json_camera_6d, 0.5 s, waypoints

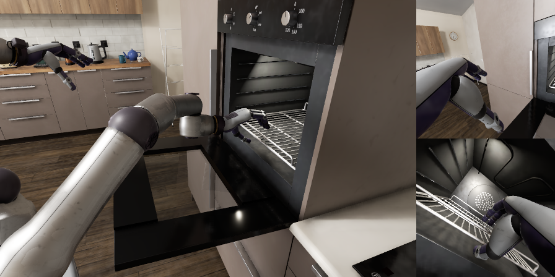R 168 -24 863, 68 51 52, 65 -75 -11, 61, tips 16 13 137, 26 90 138, 6 90 138, -15 91 134. L -420 -215 785, 59 51 63, -9 81 -57, 106, tips 17 12 136, 28 -115 137, 6 -116 138, -18 -116 134. Camera 1396, 0 -90 -45
{"right": {"position": [0.168, -0.024, 0.863], "rotation": [-0.336, -0.419, 0.843, 0.650, -0.752, -0.114], "gripper": 0.061, "thumb": [0.016, 0.013, 0.137], "index": [0.026, 0.090, 0.138], "middle": [0.006, 0.090, 0.138], "ring": [-0.015, 0.091, 0.134]}, "left": {"position": [-0.420, -0.215, 0.785], "rotation": [0.805, -0.279, -0.523, -0.091, 0.814, -0.574], "gripper": 0.106, "thumb": [0.017, 0.012, 0.136], "index": [0.028, -0.115, 0.137], "middle": [0.006, -0.116, 0.138], "ring": [-0.018, -0.116, 0.134]}}

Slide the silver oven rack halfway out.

{"right": {"position": [0.174, -0.001, 0.879], "rotation": [-0.347, -0.415, 0.841, 0.648, -0.755, -0.105], "gripper": 0.061, "thumb": [0.016, 0.013, 0.137], "index": [0.026, 0.090, 0.137], "middle": [0.005, 0.090, 0.138], "ring": [-0.015, 0.091, 0.134]}, "left": {"position": [-0.420, -0.216, 0.785], "rotation": [0.804, -0.280, -0.525, -0.090, 0.815, -0.573], "gripper": 0.106, "thumb": [0.017, 0.012, 0.136], "index": [0.028, -0.115, 0.137], "middle": [0.006, -0.116, 0.138], "ring": [-0.018, -0.116, 0.134]}}
